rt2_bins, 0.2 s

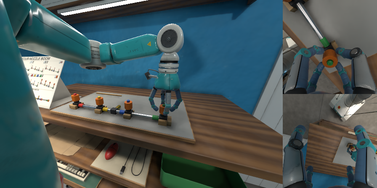R 418 -21 360, 0 0 -100, 0 100 0, 126, tips 0 -73 123, 72 0 123, 0 72 123, -72 0 123. L 408 235 75, 0 1 -100, 73 69 1, 39, tips 0 26 123, 26 0 123, 0 -26 123, -26 0 123. Base. Head 47 19. Camera 141 68 234, 64 69 -33, 73 -68 0

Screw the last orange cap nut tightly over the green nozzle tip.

0 128 128 128 128 128 128 0 128 128 128 128 128 128 128 128 128 128 128 128 128 128 128 126 127 215 177 128 128 128 128 128 128 128 128 128 128 128 128 128 128 128 128 128
